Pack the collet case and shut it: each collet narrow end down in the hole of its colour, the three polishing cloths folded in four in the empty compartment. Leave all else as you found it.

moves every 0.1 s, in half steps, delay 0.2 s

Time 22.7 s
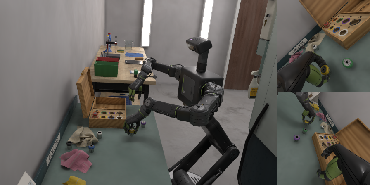C520 R504663664500600500432500427047t515516624i524577626m507578626r490540566l479539559e530621758 L501680584500600500600500495022t516476624i523437626m506440625r490458556l478459551e582624531

L464426528t501483496i499511496m500505498
L441456545
L427480556
L420492559t502484496
L423496558
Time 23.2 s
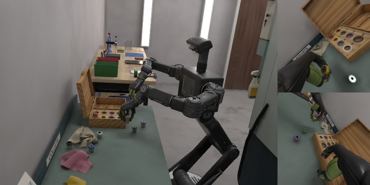C520 R505663664500600500432500427047t515516624i524577626m507578626r490540566l479539559e530620758 L491666591500600500600500495022t516475624i524437625m506440625r490458556l478459551e574618536

L423498558
L423496558
L424496557
L426498553
L429498550
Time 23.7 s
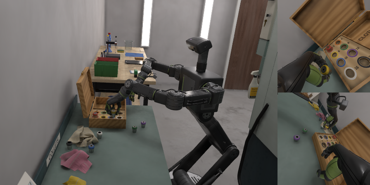C520 R504663664500600500432500427047t515516624i524577626m507578626r490540566l479539559e530620758 L469666608501600500600499495022t516475624i524437625m506440625r490458556l478459551e555617556

L444506540
L467524523
R504498497 L486532508
L497526501
L501516498
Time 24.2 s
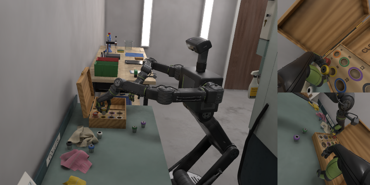C520 R504663664500600500432500427047t515516624i524577626m507578626r490540566l479539559e530620758 L454670619501600500600499495022t516475624i524437625m506440625r490458556l478459551e544621578

hold
hold
hold
hold
hold
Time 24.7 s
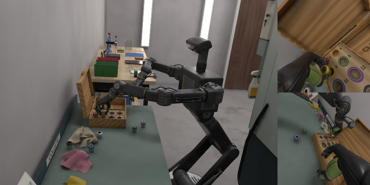C520 R504663664500600500432500427047t515516624i524577626m507578626r490540566l479539559e530621758 L453673619500600500600500495022t516475624i524437625m506440625r490458556l478459551e544622579

hold
L504494497
hold
L504496497
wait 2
L504500502
L504506505
L504508505
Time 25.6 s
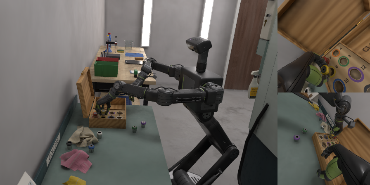C520 R504663664500600500432500427047t515516624i524577626m507578626r490540566l479539559e530621758 L453673619500600500600500495022t516475624i524437625m506440625r490458556l478459551e544622578

L504508502
L503508499
L504508497
L503504499
L503500499
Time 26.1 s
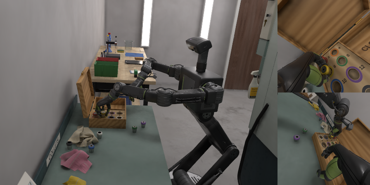C520 R504663664500600500432500427047t515516624i524577626m507578626r490540566l479539559e530621758 L453676620500600500600500495022t516475624i524437625m506440625r490458556l478459551e544624579

hold
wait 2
Lt502488497i498509497m500503499
Lt501496499i499503499m500501499
L505498498t500501500i500499500m500499500
Lt500503500i500497500m500496500
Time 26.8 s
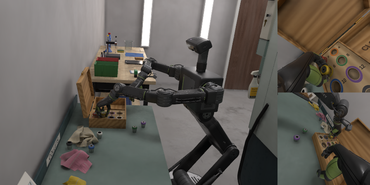C520 R504663664500600500432500427047t515516624i524577626m507578626r490540566l479539559e530621758 L453676620500600500600500495022t516476624i524437625m506441625r490458556l478459551e544624579

Lt500504500i500495500m500494500
Lt499505500i500492500m500486500r500500503l500500503
Lt499502500i500494500m500486500r500501504l500501503
Lt499498500i500497500m501485501r500500505l501502506
Lm501490501r500501505
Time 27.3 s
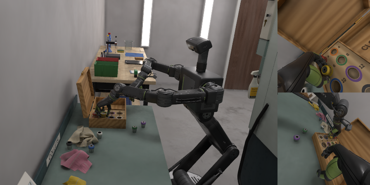C520 R505663664500600500432500427047t515516624i524577626m507578626r490540566l479539559e530621758 L454676620500600500600500495034t516481624i524430625m506434624r490458558l478459552e544624578

Lr500500503l500500503
L504498500r500500502l500500502
Lm501497501r500500502l500500502
L504498500m501499501
Lm501500501
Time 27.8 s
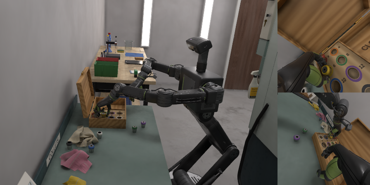C520 R504663664500600500432500427047t515516624i524577626m507578626r490540566l479539559e530621758 L454676620500600500600500495038t515478624i524428625m506424625r490458564l478460558e544624578

L504496500m500501500r500501501
L504490500m500502500
L504486497m500502500r500501501
L504482497m500503500
L504478497
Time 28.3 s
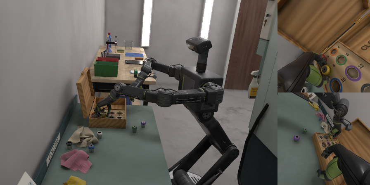C520 R504663664500600500432500427047t515516624i524577626m507578626r490540566l479539559e530621758 L454675620500600500600500495037t515478624i524428625m507425626r490459566l478461559e545623578

L503470499
L503468499
L503480499
hold
hold
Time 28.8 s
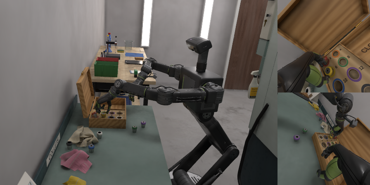C520 R504663664500600500432500427047t515516624i524577626m507578626r490540566l479539559e530621758 L454670620500600500600500495036t515478624i524428625m507428626r490460566l478461559e545620578

R506498489500498500500t500498500i500502500m500501500 L504482493t500506500i500494500m500494500
R510498481 L508470486t500507500i500493500m500493500
R516498466500498500500e478492474 L507468470
R520498450 L507476454
R525496434 L504484438
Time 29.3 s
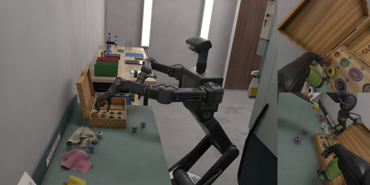C520 R505663661500600500433500426049t515515624i524579626m507579626r490540566l479539559e527620755 L455665618500600500600500495046t515484624i524422625m507422626r490460566l478461559e545618575

R529498420 L501494423t500501500
R532498415 L499498418
R534498416 L501498419
R533500418 L502498421
R531504421 L501502423
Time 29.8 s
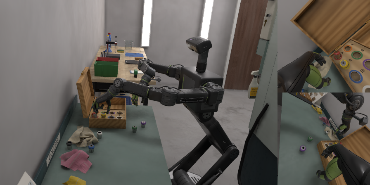C520 R512663642500600500433500426050t515514624i524579626m507579626r490540566l479539559e514619734 L454663599500600500600500495050t515486624i524421625m507421626r490460566l478461559e549618566

R527520433 L500518432
R521536448 L501534444
R516544466 L503540461
R510542481 L502536476
R505532491 L502528488
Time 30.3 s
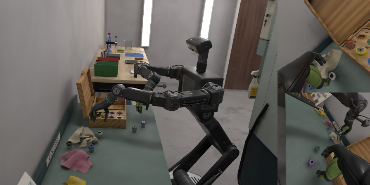C520 R519669623500600500433500426050t515514624i524579626m507579626r490540566l479539559e509622714 L453668581500600500600500495050t515486624i524421625m507421626r490460566l478461559e552622560

R504520497 L503518495
R504508497 L504506497
hold
R502498501
hold
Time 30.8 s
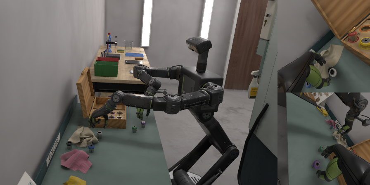C520 R520675621500600500433500426050t515514624i524579626m507579626r490540566l479539559e509625712 L453674578500600500600500495050t515486624i524421625m507421626r490460566l478461559e552625560

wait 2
L503498504
R500500500 L502498505
hold
R502498501
hold
